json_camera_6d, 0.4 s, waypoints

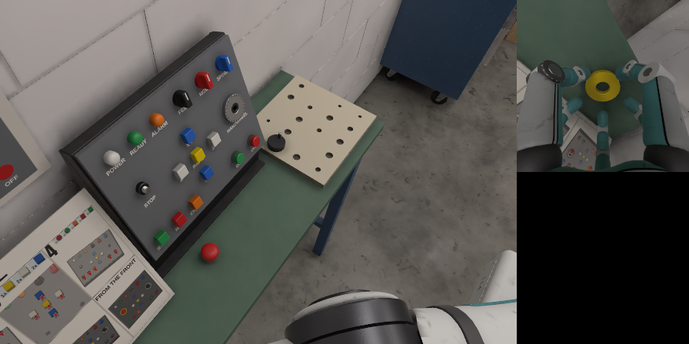R -278 454 665, -3 56 83, -59 66 -47, 66, tips 0 -41 146, 39 -13 147, 24 33 146, -24 33 147, -38 -12 146. Base. Camera 831, 4 -56 -83
{"arm": {"position": [-0.278, 0.454, 0.665], "rotation": [0.809, 0.501, -0.307, -0.587, 0.661, -0.467], "gripper": 0.066, "thumb": [0.000, -0.041, 0.146], "index": [0.039, -0.013, 0.147], "middle": [0.024, 0.033, 0.146], "ring": [-0.024, 0.033, 0.147], "little": [-0.038, -0.012, 0.146]}, "base": [0.000, 0.000, 0.000]}

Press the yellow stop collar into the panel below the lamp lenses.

{"arm": {"position": [-0.279, 0.465, 0.682], "rotation": [0.809, 0.502, -0.306, -0.587, 0.660, -0.469], "gripper": 0.066, "thumb": [0.000, -0.041, 0.146], "index": [0.039, -0.013, 0.147], "middle": [0.024, 0.033, 0.146], "ring": [-0.024, 0.033, 0.147], "little": [-0.039, -0.012, 0.146]}, "base": [0.000, 0.001, 0.000]}
